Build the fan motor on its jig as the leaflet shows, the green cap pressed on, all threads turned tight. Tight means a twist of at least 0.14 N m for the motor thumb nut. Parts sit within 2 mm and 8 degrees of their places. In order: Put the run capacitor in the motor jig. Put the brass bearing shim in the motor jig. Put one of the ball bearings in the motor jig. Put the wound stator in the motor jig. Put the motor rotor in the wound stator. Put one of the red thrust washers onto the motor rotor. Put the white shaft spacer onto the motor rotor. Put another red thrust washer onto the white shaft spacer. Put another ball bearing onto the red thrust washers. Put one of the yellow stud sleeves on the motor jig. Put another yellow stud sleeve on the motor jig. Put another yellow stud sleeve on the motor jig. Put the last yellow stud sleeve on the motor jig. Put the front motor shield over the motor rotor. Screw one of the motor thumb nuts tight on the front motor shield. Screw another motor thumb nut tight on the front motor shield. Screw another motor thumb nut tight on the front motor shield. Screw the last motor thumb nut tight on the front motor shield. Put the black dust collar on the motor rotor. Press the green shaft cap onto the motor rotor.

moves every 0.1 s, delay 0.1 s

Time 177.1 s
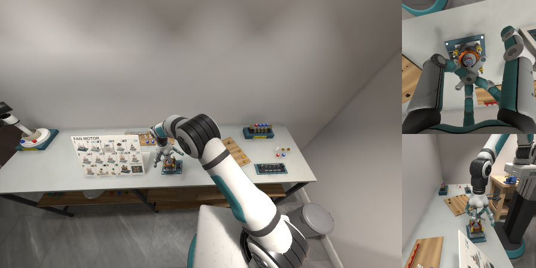C550 R446703372500600500453500588022t500481631i590471645m511515632r489515632l405469643e500577312

R501505499
R502506499
R501511499
R501517499
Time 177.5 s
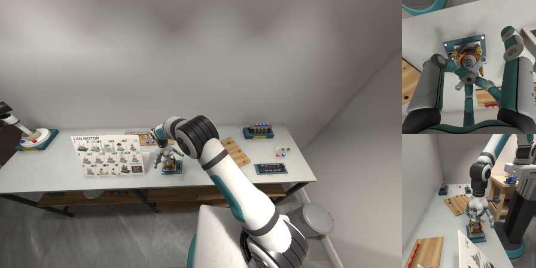C550 R446706372500600500453500588022t500481631i590471645m511515632r489515632l405469643e499579313

R501521499
R501519499i499500501m495495496
R501513498
R501505499501500500500
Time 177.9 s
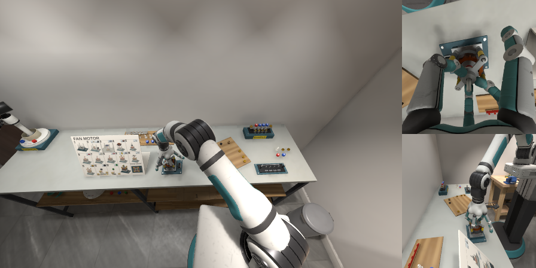C550 R446715372500600500453500588022t500481631i590471645m511515632r489515632l405469643e498584315

R501501498
hold
hold
R501499499t500505497m497496497r503496497l496499498
Rt500502499m499499499r501498499l499500499
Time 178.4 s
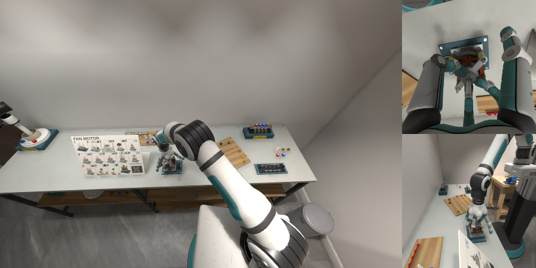C550 R446716372501600501453500588022t500481631i589471645m511515632r489515632l405469643e497585315

Rt500499500m500501500r500501500l501500500
Rl501500501
Rt500499500m500501500r499501500
Rt500499500m501501500
Rt500498500i504499498m502502500r498502500l498499499
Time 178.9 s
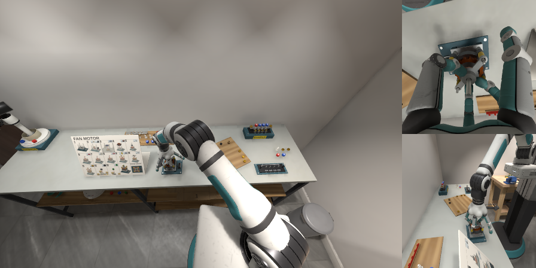C550 R446716372501600501453500588025t500479631i589471645m512516632r488516632l404469643e497585315

Rt500498500m502502500r498503500l497499498
Rt500499500r499502500
hold
hold
R505484501t500501500m499500500r500499500
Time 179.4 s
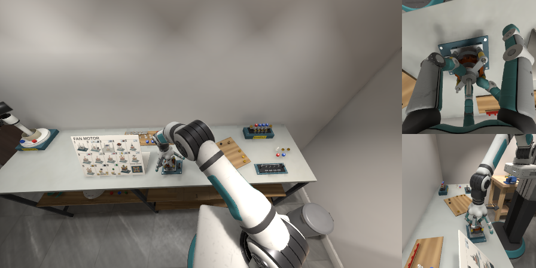C550 R446716372501600501453500588029t500477632i593470644m513518632r486518632l403468642e497585315

R511471504
R525472510i509497494m500499500l494498496
R538483516t500499500i513496492m501500500r500501500l489496491
R544493521t500499501i514495490l490497493
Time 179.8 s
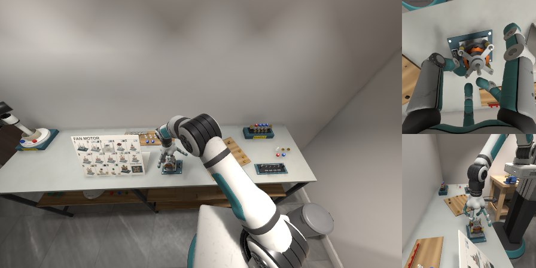C550 R453707376500600501452500588028t500478632i596469641m513518632r486518632l402468641e502579315

R545499521500499500500i512496491
R546502521i508497493l490497492
R546503521
R545505520500500500500i503499497
